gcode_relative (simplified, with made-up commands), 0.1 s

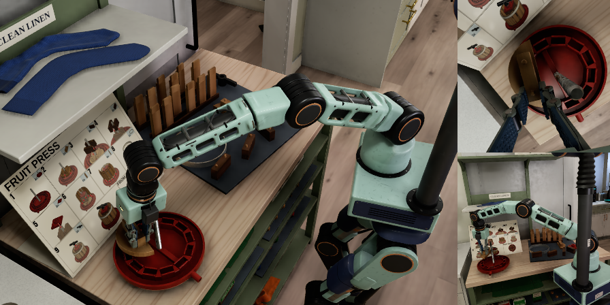R 576 433 129, 18 -4 -98, -61 -79 -8, 21. Base. Camera 155 1094 1108, 21 -70 -68, -96 -28 0

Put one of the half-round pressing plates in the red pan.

G91 G1 X-9.8 Y-2.7 Z-9.8 A-1.1 B0.2 C3.5 S0.0
